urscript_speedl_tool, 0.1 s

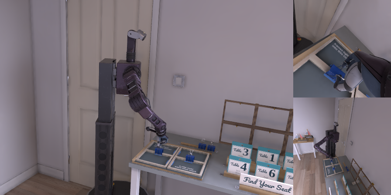R 134 776 1640, -5 99 -11, 38 12 92, 14, tips 14 19 90, 15 55 90, 6 37 57, -8 34 49, -18 33 45. Base. Camera 838, 2 26 97, 100 -6 0

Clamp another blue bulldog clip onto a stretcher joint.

speedl(in_tool([0.001, -0.013, 0.001, 0.00, 0.00, 0.00]), a=5)
rq_move(165)
set_thumb([-0.002, -0.011, -0.002])
set_index([-0.005, 0.010, 0.000])
set_middle([-0.004, -0.008, 0.029])
set_ring([0.000, 0.000, 0.000])
set_little([-0.001, -0.008, 0.016])
set_base([0.000, 0.000, 0.00])
